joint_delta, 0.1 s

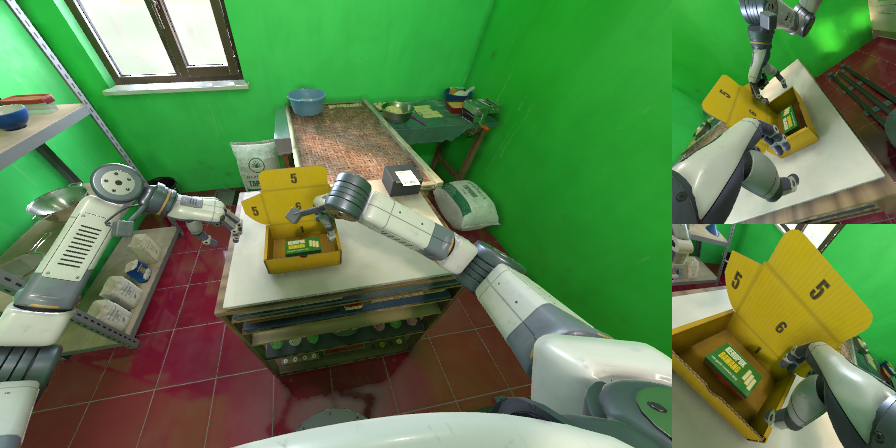R joints 53 24 -55 112 29 -92 48, 554 -47 121, 6 -2 -100, 97 23 6, 66, tips 15 6 124, 24 87 125, 6 88 126, -10 41 65, -21 39 59. L joints 44 43 -26 96 91 -89 -46, 531 211 142, 2 -10 -99, -16 98 -10, 36, tips 15 -21 124, 23 -72 125, 6 -73 125, -10 -40 66, -21 -39 60. Torso joints 719. Base. Head -9 46. Camera 130 -12 571, 69 -10 -72, -15 -99 0

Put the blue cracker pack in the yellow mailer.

R484612543526597596361500t500500500m500500500r500499500l500500500 L500500500500500500500499t500500500i500499500r500500499l500500500 B500500500 E501500
